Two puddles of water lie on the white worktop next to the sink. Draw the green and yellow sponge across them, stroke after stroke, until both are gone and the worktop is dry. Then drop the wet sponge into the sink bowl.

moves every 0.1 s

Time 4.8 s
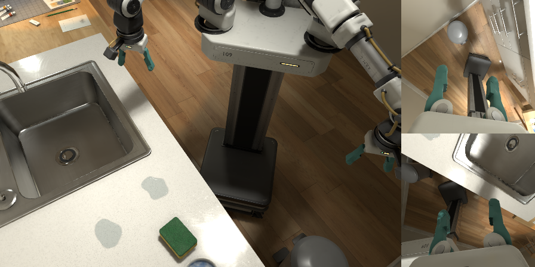C554 R458661427500600500403500523072e507571475 L604669351500600500403500523072e569598419

R501499501 L501499501
R501501501 L501502501
R501507501e499508499 L501508501e500509499
R501516501e500517500 L500516501e500517500
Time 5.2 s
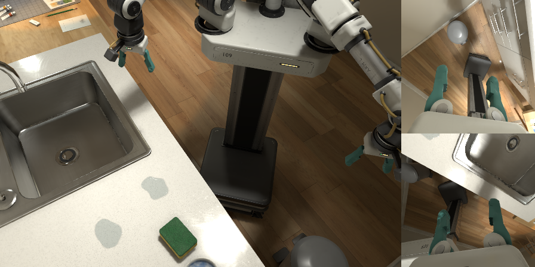C554 R459663427500600500403500523072e507571475 L604672351500600500403500523072e569599419

R500523501e499523499 L500523501e500523500
R500526501e498523498 L500525501e499524499
R501525501e498522498 L501525502e499524499
R501521501e500522500 L501522501e500522499
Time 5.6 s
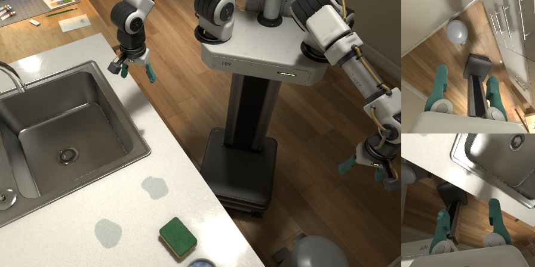C554 R458673427500600500403500523072e506581475 L604681351500600500403500523072e569608418

R501520501e500522500 L501521501e500522500
R501520501e500522500 L501520501e500522500
R500520501e500522500 L501520501e500522500
R500519501e500522500 L500519501e500522500
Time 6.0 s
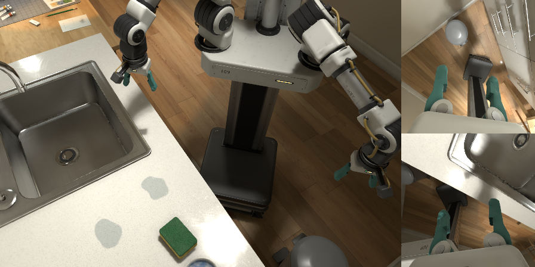C554 R459682427500600500403500523072e506590475 L604690351500600500403500523072e569617418

R500516501e502522501 L500516501e501521501
R501509501e502515502 L500509501e501514501
L501502501
hold
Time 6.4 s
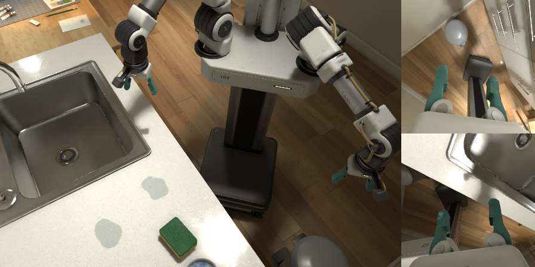C554 R458686427500600500403500523072e507596476 L604694351500600500403500523072e569623419

hold
hold
hold
R504503489498496501500
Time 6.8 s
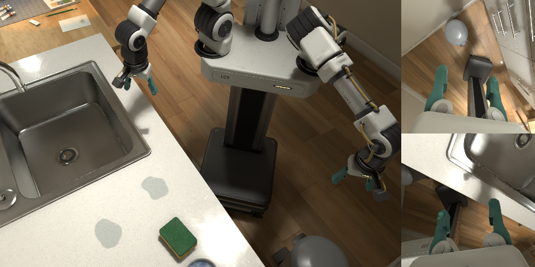C554 R458686427500600500403500523072e507596475 L604694351500600500403500523072e569623419

R508506475495492501500
R511509461493489502500
R514511453491487502500
R515512449490485502500
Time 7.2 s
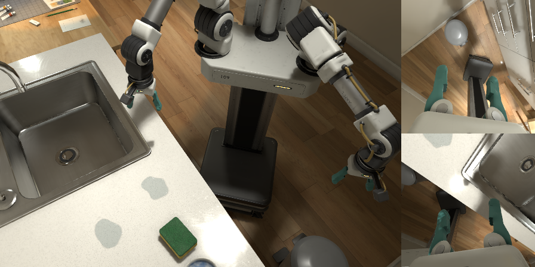C554 R463690410498600490400499507072e504597470 L604694351500600500403500523072e569623419

R516512447490484501500
R516512447490484500500
R516512447489484500500
R516512447489485500500
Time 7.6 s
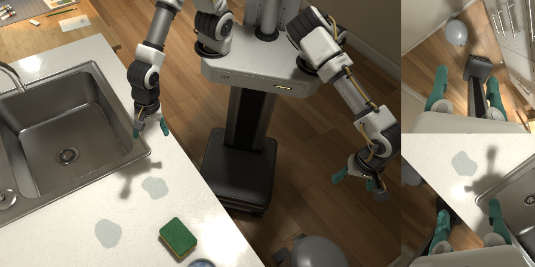C554 R468695390501598479401499487072e497601460 L604694351500600500403500523072e569623419

R516511448489485499500
R516511448489485498500
R517512448489484498500
R516512448490485498500
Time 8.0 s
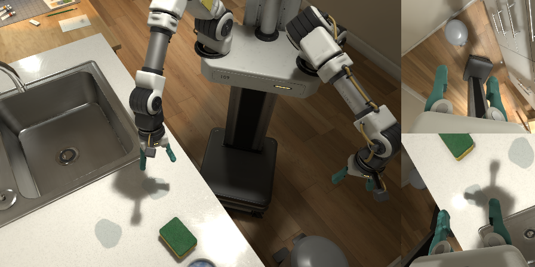C554 R475701366511593466407497464072e490609450 L604694351500600500403500523072e569623419

R516511448490485497500
R516511448490485496500
R517511448490485496500
R517511449490485495500
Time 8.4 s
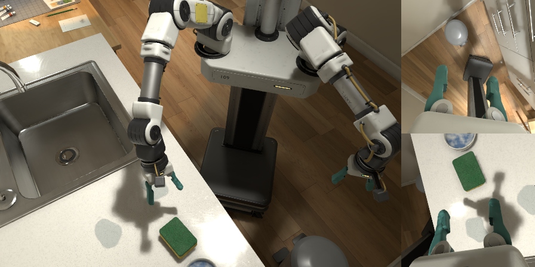C554 R482706345524588458416497446072e484624438 L604694351500600500403500523072e569623419

R516511451490486495500
R513509460492488496500
R509506473494492497500
R505502486497496498500
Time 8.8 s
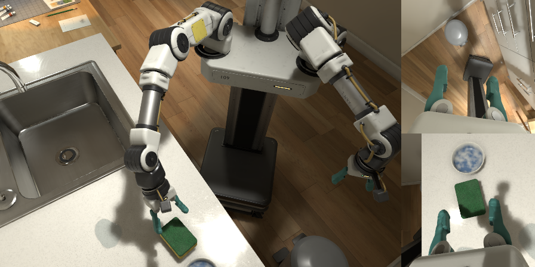C554 R486710330535582455425496434072e483642428 L604694350500600500403500523072e569623419

hold
hold
R500499502499500500500
hold
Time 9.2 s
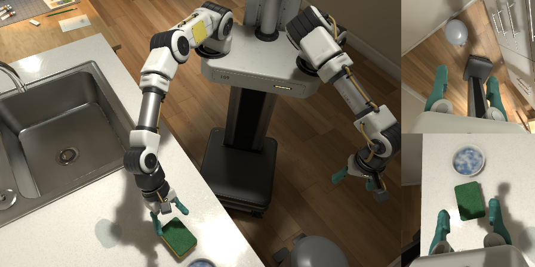C554 R486710329535582455425496434072e484644427 L604694351500600500403500523072e569623419

hold
R503511497
R506522494
R505528495
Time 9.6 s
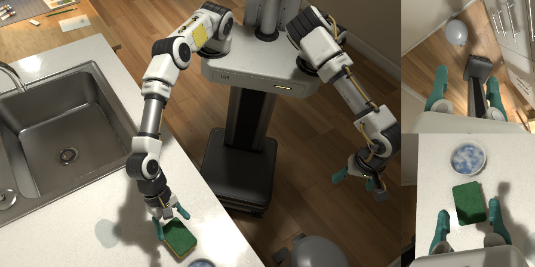C554 R487716327536582455425496434072e484648425 L604694351500600500403500523072e569623419

R503527497
R500525500
R500521501
R500512502
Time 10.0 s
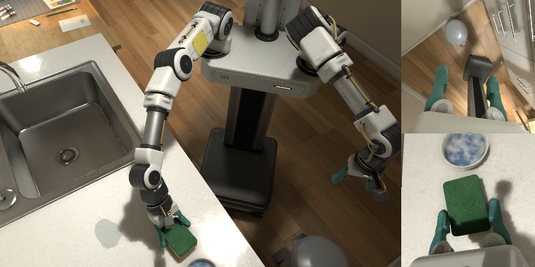C554 R487726327536582455425496434072e485656423 L604694351500600500403500523072e569623419

R501504501
hold
R501499501500501501477
hold
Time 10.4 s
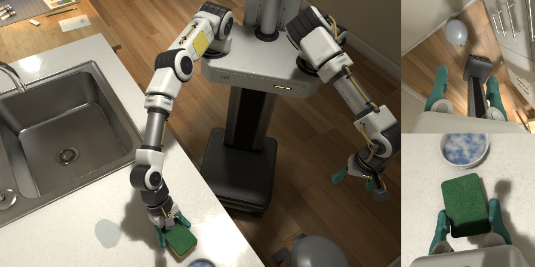C554 R487726327535582455425496434072e486657423 L604694351500600500403500523072e569623419

R500499502500500500500
hold
hold
hold
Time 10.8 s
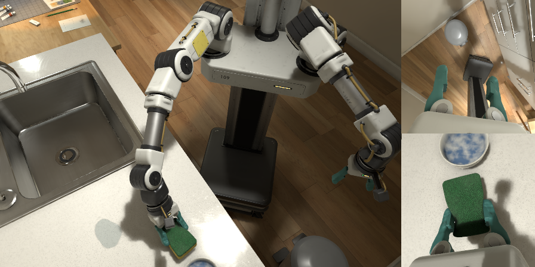C554 R487726327535582455425496434050e486657423 L604694351500600500403500523072e569623419

hold
hold
R498490501500505500500
R495483500500510500500
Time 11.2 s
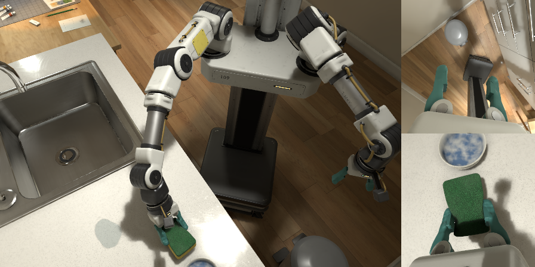C554 R487724326533582453422496438050e485656423 L604694351500600500403500523072e569623419

R491481500499514500500
R488486500499517500500
R484491499500518500500
R483495499500518500500
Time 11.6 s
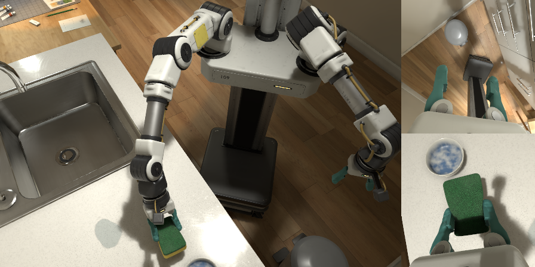C554 R481719326522582447410496457050e485647425 L604694351500600500403500523072e569623419

R483499499500518500500
R482500499500518501500
R482501499500518501500
R482501499500519500500
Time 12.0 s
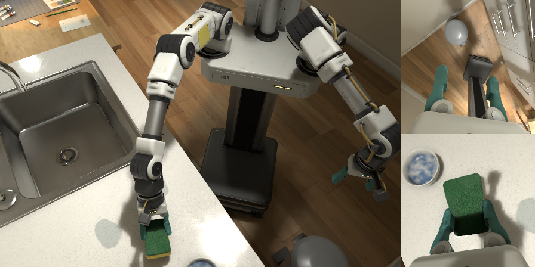C554 R474720325507582443402496482050e487645424 L604694351500600500403500523072e569623419

R482501499500519500500
R482501499500518500500
R482501500500518501500
R482501500500518501500
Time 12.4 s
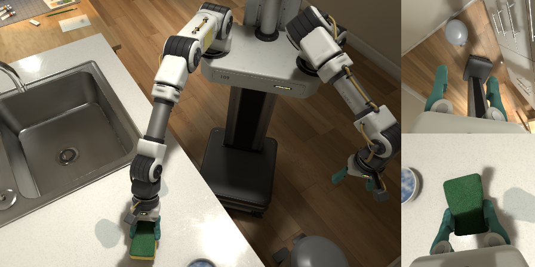C554 R467721324494582443400496505050e491645422 L604694351500600500403500523072e569623419

R482500499500519501500
R482501500500519500500
R482501500500518500500
R483501500500517501500
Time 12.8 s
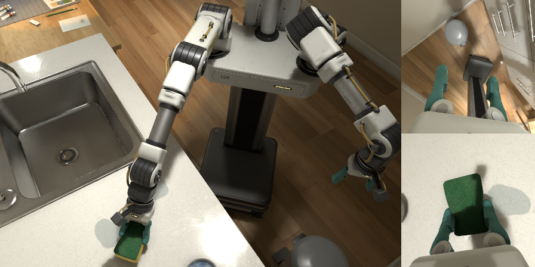C554 R458722324478582447406496533050e496649420 L604694351500600500403500523072e569623419

R486501501500514501500
R491500501500510500500
R495499501500506500500
hold
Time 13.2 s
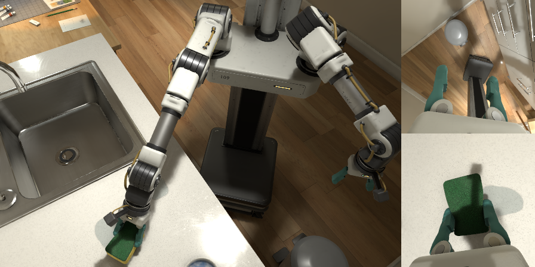C554 R455722323471582451411496545050e497655419 L604694351500600500403500523072e569623419

hold
hold
hold
hold
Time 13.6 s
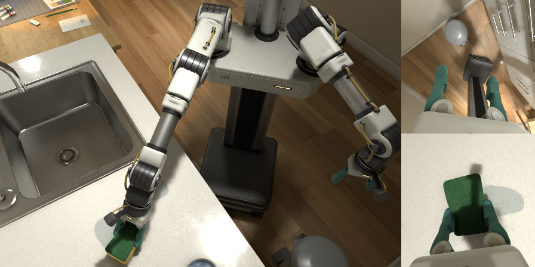C554 R455722323471582451411496545050e498655419 L604694351500600500403500523072e569623419

R501498503
R502497504
hold
R501498502
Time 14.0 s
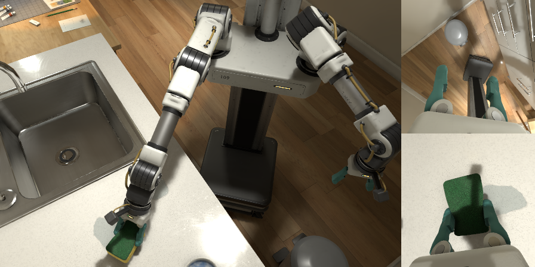C554 R455722324471582451411496545050e498653419 L604694351500600500403500523072e569623419

hold
hold
R493506505
R484512510
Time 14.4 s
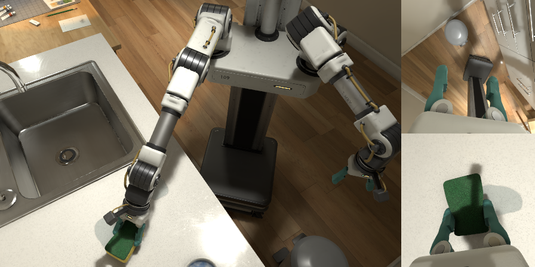C554 R453724325471582451411495545050e497654419 L604694351500600500403500523072e569623419

R473511515
R466506519499500500500
R460503522
R458501523
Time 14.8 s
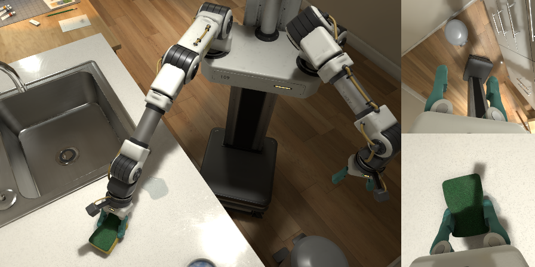C554 R441726331471582450411496545050e490654421 L604694351500600500403500523072e569623419

R461500523
R468500523
R484500522
R501500519
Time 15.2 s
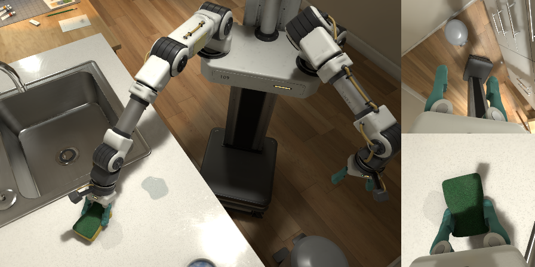C554 R429726340471582450411496545050e482650426 L604694351500600500403500523072e569623419

R519500509
R532500497
R540500487
R544500482
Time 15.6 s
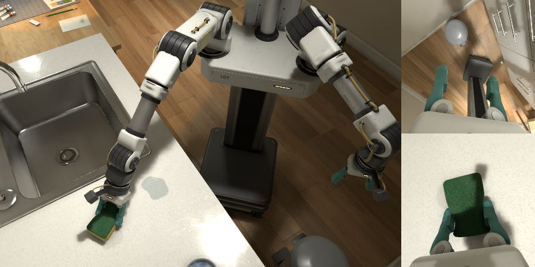C554 R441726338471582450411496545050e488644424 L604694351500600500403500523072e569623419

R542500485
R536500494
R524500513
R515500531
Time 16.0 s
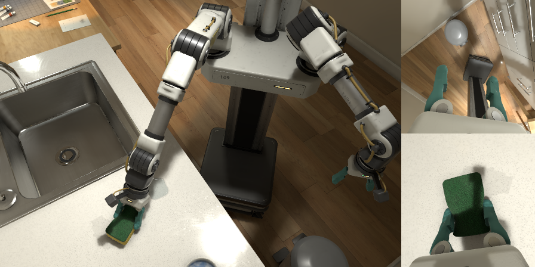C554 R453726339471582450411496545050e497641422 L604694350500600500403500523072e569623419

R510500543
R507500548
R506500551
R506500550
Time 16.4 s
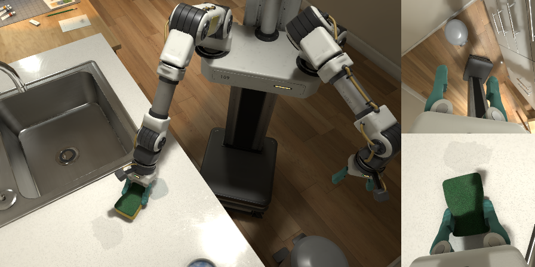C554 R455726355471581450411496545050e496627429 L604694351500600500403500523072e569623419

R508500545
R511500537
R520500519
R530501501
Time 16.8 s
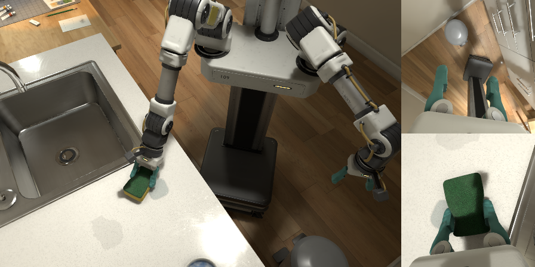C554 R461726369471581450411496545050e496619435 L604694351500600500403500523072e569623419

R539501487
R544500481
R543499484
R537500491
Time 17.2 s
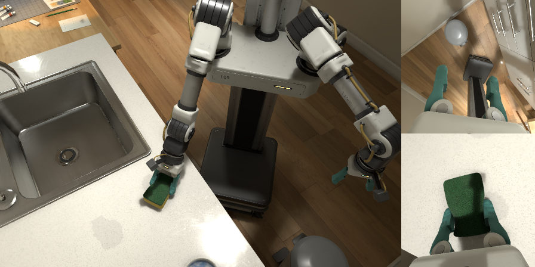C554 R475726363471582450411496545050e511620431 L604694351500600500403500523072e569623419

R525500503
R512500513
R493500519
R476500522
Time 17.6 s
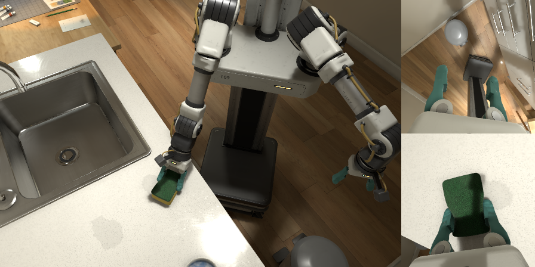C554 R479726367471582450411496545050e515619432 L604694351500600500403500523072e569623419

R463500523
R457500523
R454499522
R454498523
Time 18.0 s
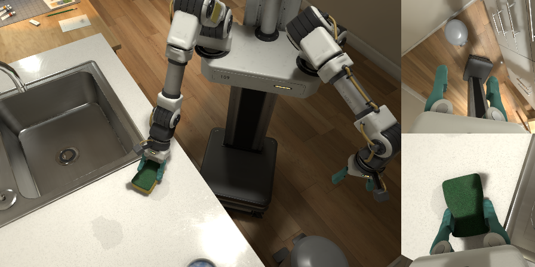C554 R462726376471582450411496545050e499616437 L604694351500600500403500523072e569623419

R455489523
R457481521
R464479517
R475483513
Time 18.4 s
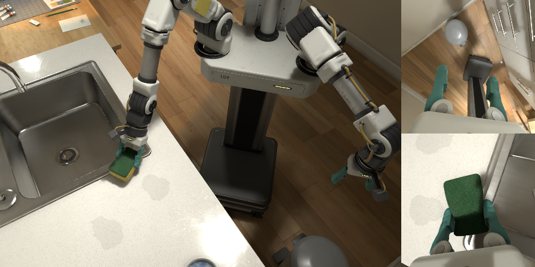C554 R446720384471582450411496545050e486613447 L604694351500600500403500523072e569623419

R487490507
R496495502
hold
hold
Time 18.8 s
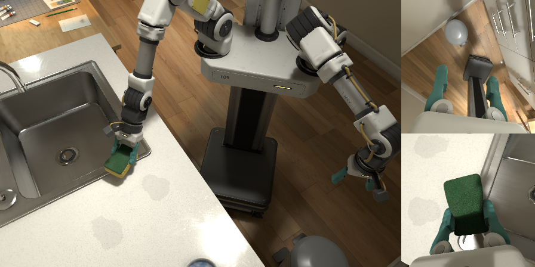C554 R444718385471582450411496545050e484612450 L604694351500600500403500523072e569623419

hold
hold
hold
R501499500
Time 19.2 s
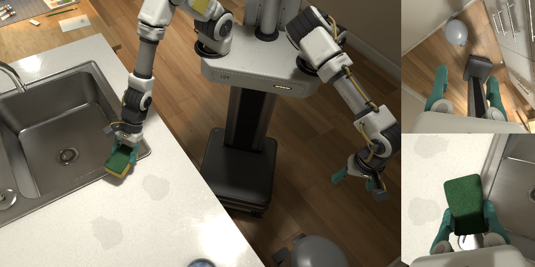C554 R444718385471582450411496545050e484612450 L604694351500600500403500523072e569623419

hold
hold
R501499501
hold
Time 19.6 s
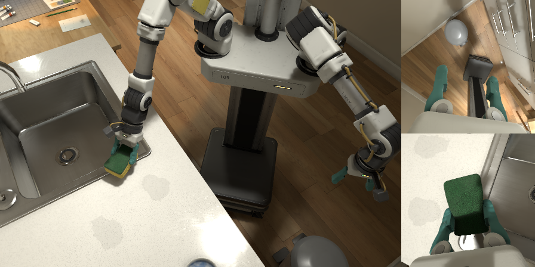C554 R444718385471582450411496545050e484613450 L604694351500600500403500523072e569623419

hold
R490498506501500500500
R478498512503500499500
R465498518504500498500
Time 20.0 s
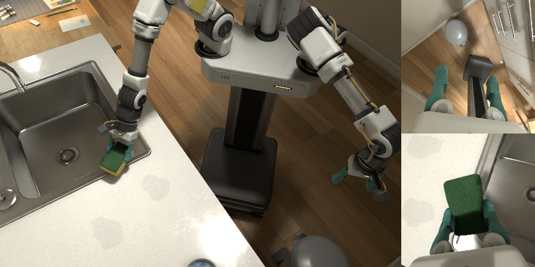C554 R439718388472583453411495545050e481613452 L604694351500600500403500523072e569623419

R457497522505500497500
R454497523505500497500
R453497524505500497500
R454500523505500498500
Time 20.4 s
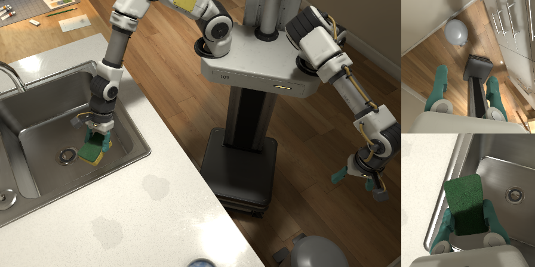C554 R422718396475587458410496544050e469618463 L604694351500600500403500523072e569623419

R457504522506501498500
R465516519506501497500
R475527514506500497500
R487536508505500498500
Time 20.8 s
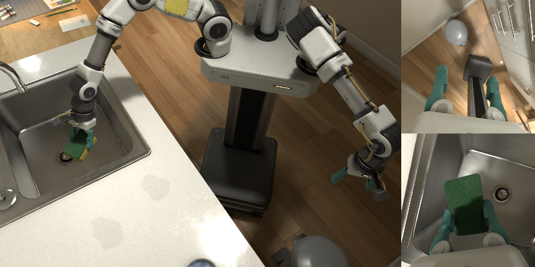C554 R406726404480592467410496544050e460627466 L604694351500600500403500523072e569623419

R497538504504501499500
R502534501504501499500
R502525501
R502513500501500500500
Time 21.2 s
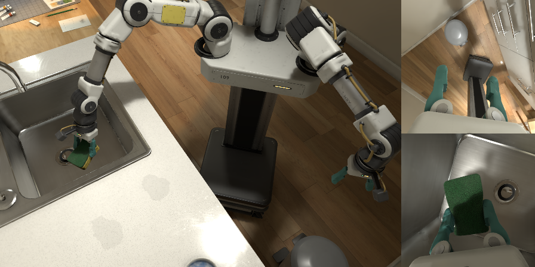C554 R406739404481594471411496545050e457637461 L604694351500600500403500523072e569623419

hold
hold
hold
hold
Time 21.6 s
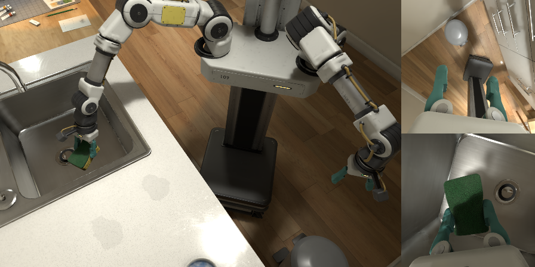C554 R406739404481594471411496545050e457638461 L604694351500600500403500523072e569623419

hold
hold
hold
hold
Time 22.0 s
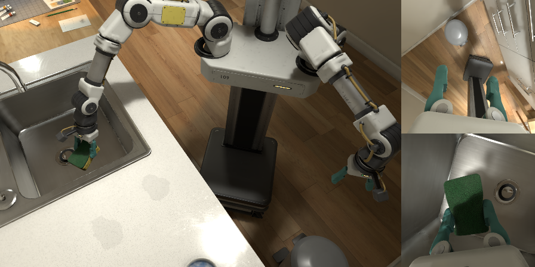C554 R406739404481594471411496545050e457638461 L604694351500600500403500523072e569623419

R502498500500500500522
hold
hold
hold
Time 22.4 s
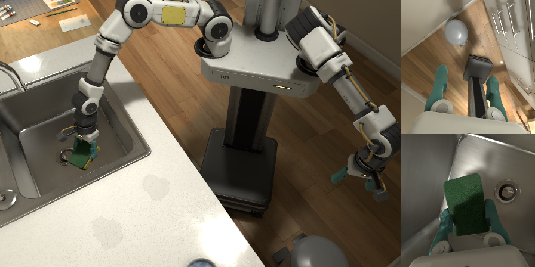C554 R406739404481594471411496545057e457638461 L604694351500600500403500523072e569623419

hold
hold
R502492502
R505480504
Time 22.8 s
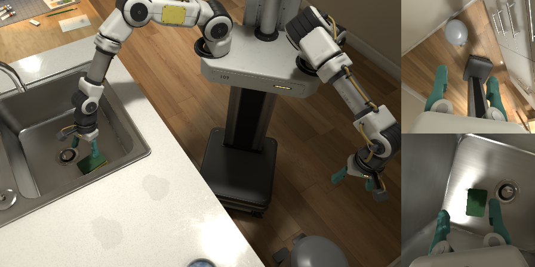C554 R406738404481594471411496545072e457637461 L604694351500600500403500523072e569623419

R508466506
R511454508
R511448509
R512446509
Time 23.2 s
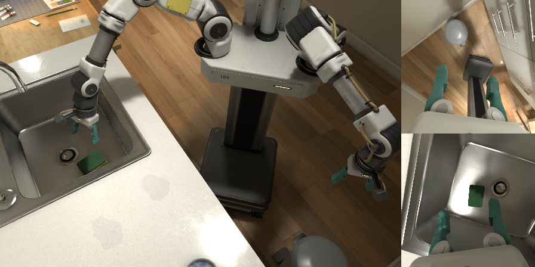C554 R410719407480594471411495545072e463624466 L604694351500600500403500523072e569623419

R511453508
R509463506
R505477504
R503489502
